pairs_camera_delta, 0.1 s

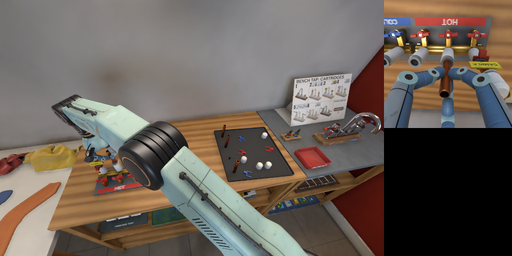R -351 118 634, 4 69 73, -94 -21 25, 7, tips 0 -13 145, 7 5 145, -10 6 146. Base. Head -11 45. Camera 1561, 0 -71 -71

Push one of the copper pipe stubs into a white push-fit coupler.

position x=+0 y=+4 z=+4 grip=+34 thumb thumb_x=-1 thumb_y=+33 thumb_z=-25 index index_x=-35 index_y=-22 index_z=-37 middle middle_x=+38 middle_y=-25 middle_z=-42 | base forward=+0 left=+0 turn_left=+0.0
